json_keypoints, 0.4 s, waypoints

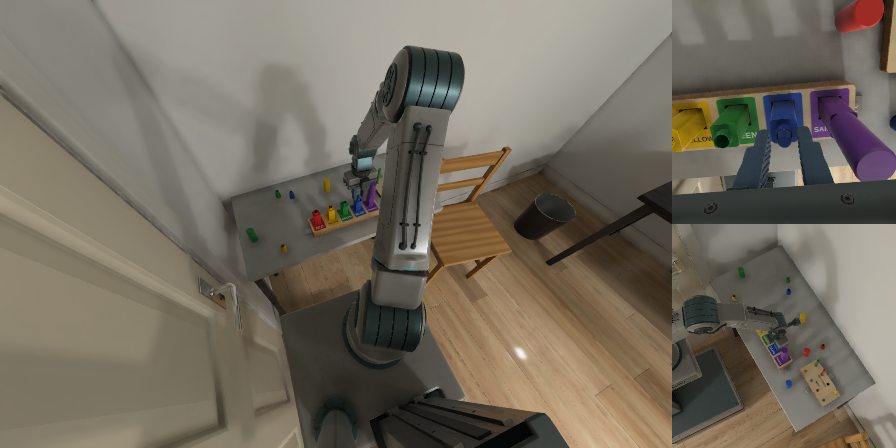R 521 -146 114, 0 -1 -100, 7 -100 1, 24. Base. Head -19 55. Camera -9 127 774, 54 -18 -82, -32 -95 0
{"arm": {"points": [521.0, -144.7, 234.4, 519.5, -123.7, 114.2, 522.5, -167.6, 114.6]}, "base": [0.0, 0.0, 0.000], "head": [-0.330, 0.966]}

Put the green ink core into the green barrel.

{"arm": {"points": [524.3, -147.9, 268.8, 522.7, -124.9, 148.6, 525.9, -172.7, 149.0]}}
